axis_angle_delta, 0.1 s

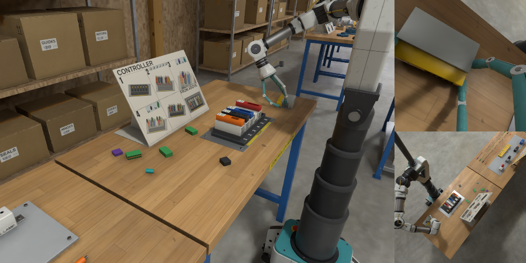R 330 -321 883, -57 -2 -82, -9 99 4, 88, tips 0 -106 195, 18 14 200, -17 14 200. Base. Camera -15 967 1398, 48 -74 -48, -83 -55 2

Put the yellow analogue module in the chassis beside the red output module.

position: 0.0 0.2 1.6; rotation: 0.99 0.09 0.06 0.5; gripper: 7.3; thumb: 0.0 3.0 0.9; index: -0.6 -2.2 -0.5; middle: 0.7 -2.3 -0.5
